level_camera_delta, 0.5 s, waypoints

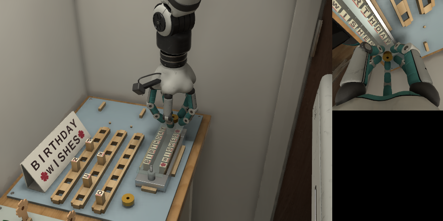R 16 536 753, 0 100 0, 25 0 97, 32, tips 0 -24 146, 23 -7 147, 14 20 146, -14 20 147, -23 -8 147. Base. Camera 597, 0 57 82, 100 0 0

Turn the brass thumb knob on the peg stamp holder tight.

R500501500500381500499t500500500i500500500m500500500r500501499l500500500 B500500500
